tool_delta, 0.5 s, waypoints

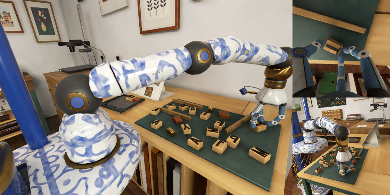R 459 333 496, 0 100 1, 95 0 31, 44, tips 0 -58 147, 14 8 147, -14 8 148. Base. Camera 372, -3 36 93, 100 7 0

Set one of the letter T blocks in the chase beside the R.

R500500504500500500492t500507500i498499500m503499499 B500500500
